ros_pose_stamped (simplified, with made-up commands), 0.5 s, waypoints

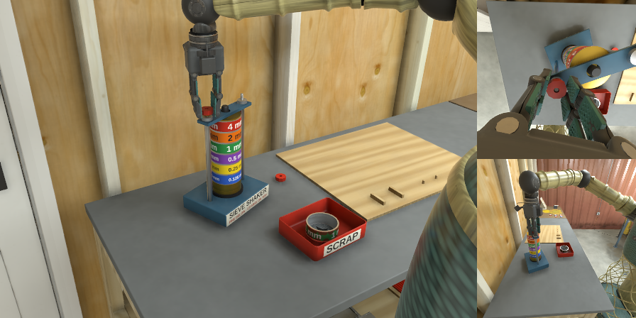R 852 37 306, 0 0 -100, -22 -98 0, 29. Camera -89 432 718, 78 -40 -48, -46 -89 0
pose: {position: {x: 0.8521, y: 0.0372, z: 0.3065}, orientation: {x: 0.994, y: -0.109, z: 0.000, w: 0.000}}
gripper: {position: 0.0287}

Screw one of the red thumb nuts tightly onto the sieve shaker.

pose: {position: {x: 0.8518, y: 0.0374, z: 0.3072}, orientation: {x: 0.800, y: -0.601, z: 0.003, w: 0.003}}
gripper: {position: 0.0190}
